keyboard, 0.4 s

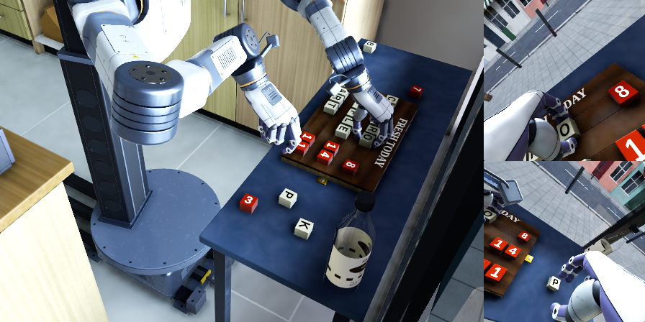R 93 694 788, 0 100 0, 78 0 -62, 42, tips 15 18 125, 24 75 125, 6 76 125, -10 40 66, -21 39 59. L 335 795 913, 0 100 0, -86 0 51, 27, tips 15 -25 124, 23 -67 125, 6 -67 125, -10 -43 56, -22 -41 52. Base. Camera 1588, 2 69 72, 100 -3 0

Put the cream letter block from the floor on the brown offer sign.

L> z11 thumb 0 12 1 index 1 -11 1 middle 0 -11 1 ring 0 1 1
